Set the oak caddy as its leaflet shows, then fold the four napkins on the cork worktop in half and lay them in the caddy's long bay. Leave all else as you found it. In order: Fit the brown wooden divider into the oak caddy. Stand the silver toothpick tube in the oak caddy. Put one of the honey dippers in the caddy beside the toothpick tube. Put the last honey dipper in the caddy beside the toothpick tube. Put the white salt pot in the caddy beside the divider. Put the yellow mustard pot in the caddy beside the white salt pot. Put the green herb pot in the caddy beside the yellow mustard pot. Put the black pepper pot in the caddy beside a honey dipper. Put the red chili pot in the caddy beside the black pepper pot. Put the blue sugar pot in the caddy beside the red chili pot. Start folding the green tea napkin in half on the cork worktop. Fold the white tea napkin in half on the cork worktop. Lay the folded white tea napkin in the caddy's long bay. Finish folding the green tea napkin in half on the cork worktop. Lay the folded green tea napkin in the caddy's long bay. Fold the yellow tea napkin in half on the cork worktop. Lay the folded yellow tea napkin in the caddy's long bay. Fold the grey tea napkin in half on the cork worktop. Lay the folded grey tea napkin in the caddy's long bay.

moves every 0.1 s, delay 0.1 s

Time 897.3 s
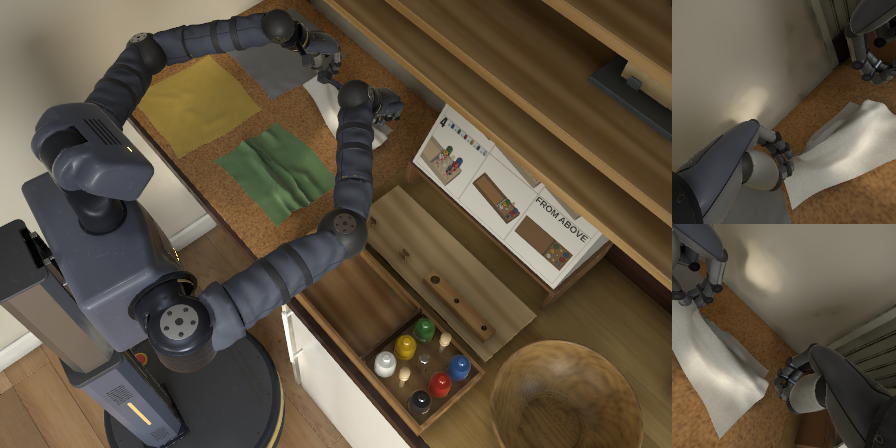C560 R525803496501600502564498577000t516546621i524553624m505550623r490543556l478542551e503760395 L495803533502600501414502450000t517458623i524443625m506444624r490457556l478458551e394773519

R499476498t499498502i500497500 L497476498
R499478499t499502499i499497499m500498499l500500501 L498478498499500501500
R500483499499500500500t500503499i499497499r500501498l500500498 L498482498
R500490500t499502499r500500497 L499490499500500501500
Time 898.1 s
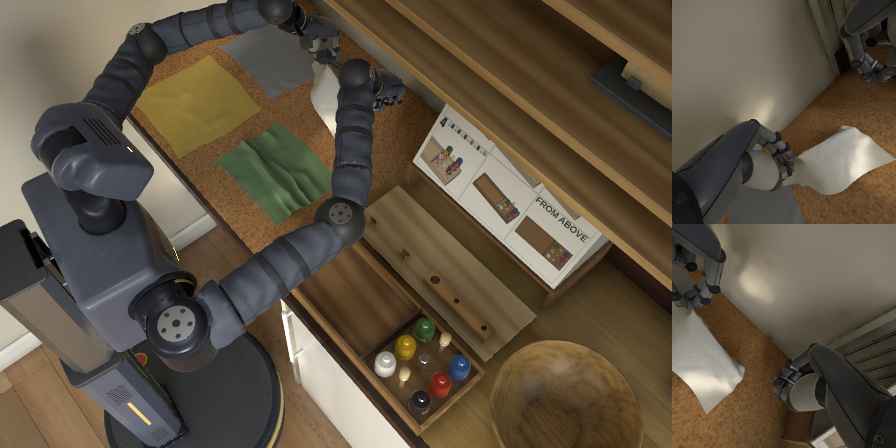C560 R525792495500600500564500577000t516544623i524553626m506550625r490541562l479539556e503755396 L493792532500600500414500450000t517458623i524443625m506444624r490457556l478458551e395768519

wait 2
L499500500t501480490i497513495m499511494
R499501500t500501499 L498502500t502474486i497516493m499514492
R498501500t500500499i499498499m499500499 L496504501t503473486i497517493
R497502500t499499500i500499499m500502500r500500502l500500502 L494507502
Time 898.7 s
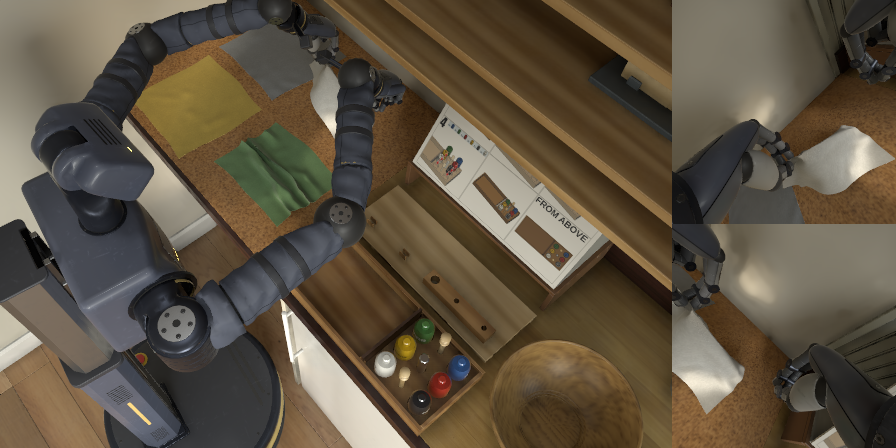C560 R525792495500600500564500577000t516543623i524552625m506550625r490541561l479540555e503755396 L493793532500600500414500450000t517457622i524443625m506445624r490457556l478458551e394768520

R496503499t499492501i500506500m500509501r500499504l500499503 L491509503m499514493
R495504499t499493501i500505500m500507501r500499505 L490510503t502473486i496518493
R495504500t499490501i500508500m500509500r500500502l500500502 L489510504
R495505500t500496501i500503501m500503500r500500501 L489511503t503472485i496518492
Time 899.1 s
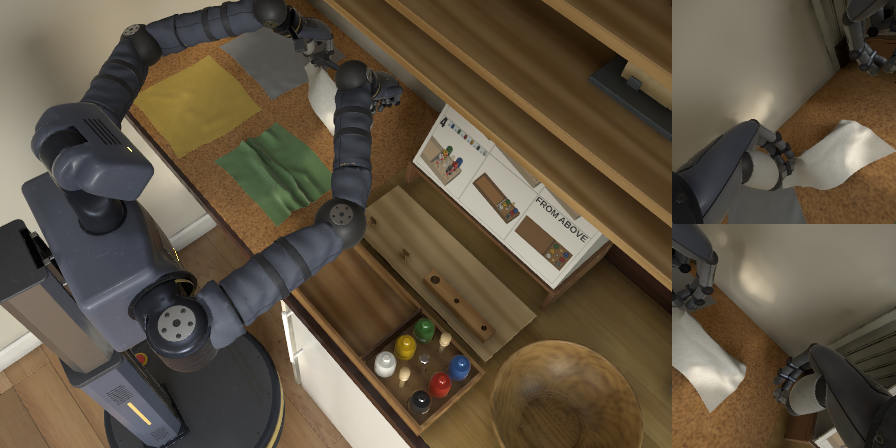C560 R523793495500600500564500577004t515538624i524556625m506556625r490540565l479539558e503755396 L490796534500600500414500449000t517457622i524443626m504445624r490457556l478458551e391770520

R495505500t500494500i500506500m500506500l500500501 L489511504i496518492m501514492
R495504500t500498500i500502500m500502500 L489511503
R495504500t500494500i500506500m500506500 L490511504
R495504500t500498500i500502500m500502500 L491511504m503509495
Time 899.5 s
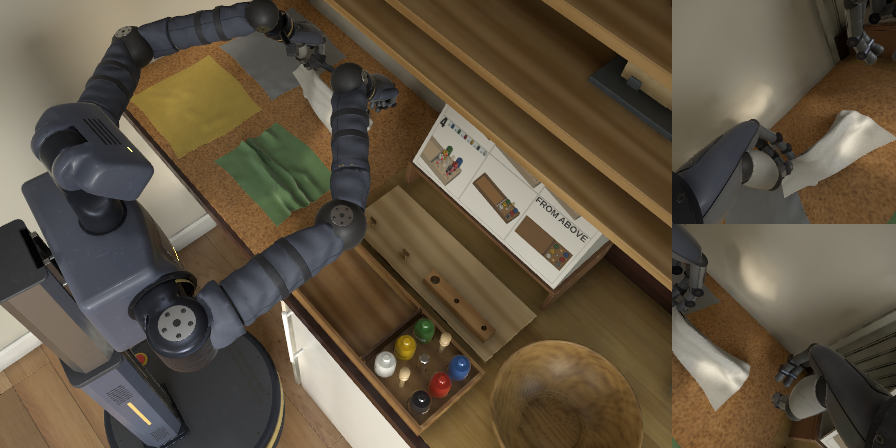C560 R521795495500600500564500577016t515531624i524562625m506562625r490540566l478539559e503756396 L485801535500600500414500450000t516455622i526446625m502450622r490457556l478458551e385772521

R495504500t500494500i500506500m500506500 L493512505
R496504500t500498500i500502500m500502500 L496511506
R496505501t500493500i500507500m500507500 L498512507m502510494
R496505501t500498500i500502500m500502500 L499511507t503474486
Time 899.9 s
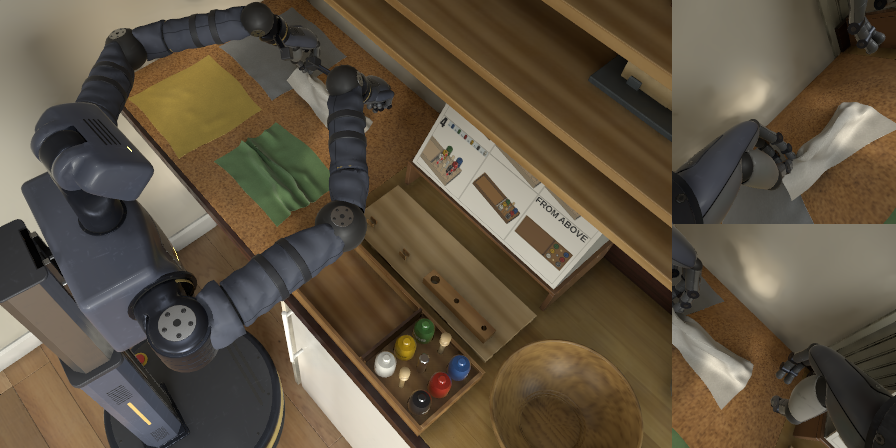C560 R519797496500600500564500577026t515526624i524567625m506567625r490540566l478539559e503758396 L482806538500600500414500450000t516455622i526446625m503449623r490457556l478458551e382774521

R495505501t500493500i500506500m500506500 L500512507
R495504501t500499500i500501500m500501500 L500512507
R495504501t500493500i500507500m500507500 L500511506
R496505501t500499500i500502500m500502500 L500511507m503510495
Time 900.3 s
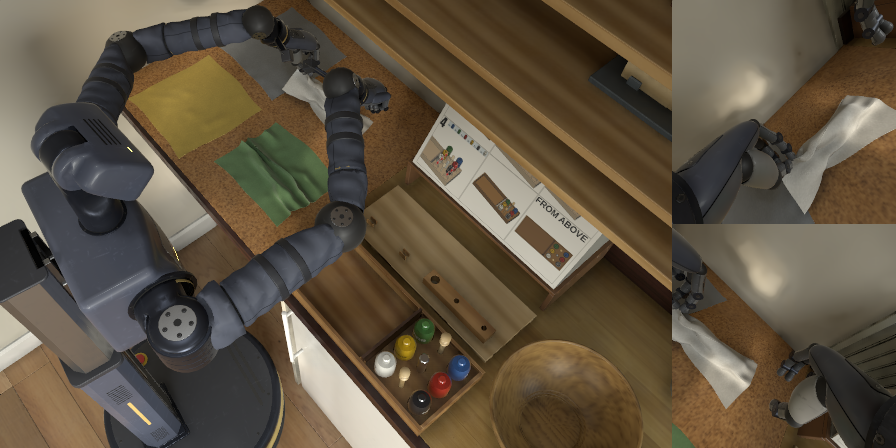C560 R517799496500600500564500577036t515521624i524572625m506572625r490540566l478539559e503758396 L482811541500600500414500450000t516455622i526446625m502450622r490457556l478458551e381776520

R496505501t500493500i500506500m500506500 L501511507
R496505502t501500500i500501500m500501500 L502511507
R497504502t501495500i500505500m500504500e499498502 L504509507e502502499
R498504502t500499500i500500499m501500500 L505508507e506499500
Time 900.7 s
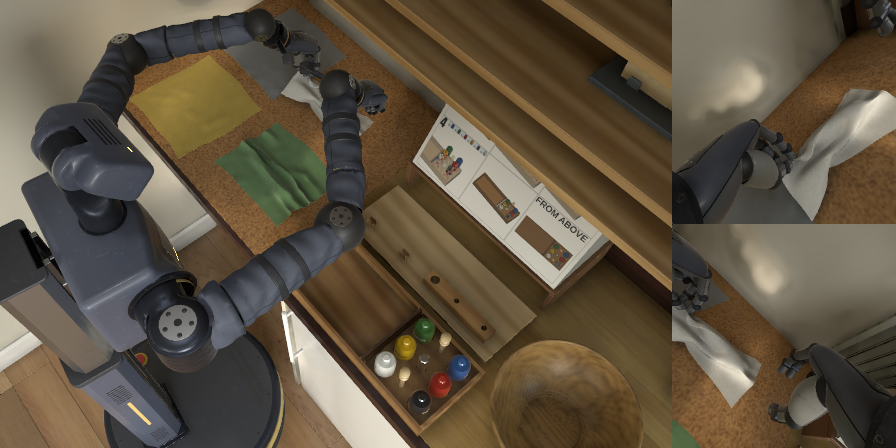C560 R515802497500600500564500577045t515517624i524577626m506578625r490540566l478539559e502759397 L482816544500600500414500450000t516455622i526446625m502450623r490457556l478458551e382777520

R498503501t500496500i500503500m500504500 L506508507e507501499
R498504501t500499500i499500500m500501500 L506508507
R498503502t500497500i500503500m500503500 L506508508
R498504502t500499500i500501500m500500499 L506507508
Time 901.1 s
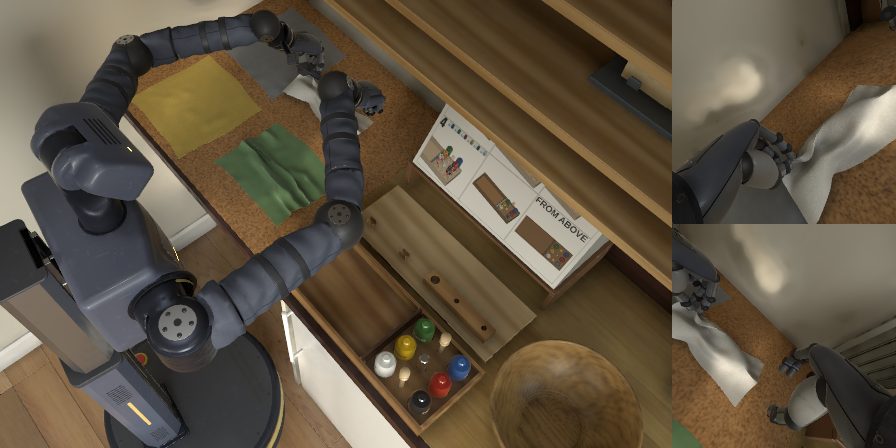C560 R515803497500600500564500577051t515514624i524580625m506580625r490540566l478539559e502759397 L484819547500600500414500450000t516455622i526446625m502450623r490457556l478458551e385777520

R498503502t500497500i500503500m500502500 L506507507
R499503502t500499500i500501500m500501500 L506507507
R499503502t500497500i500502500m500503500 L507507507
R498504502t500499500i500501500m500501500 L507508508500500500500
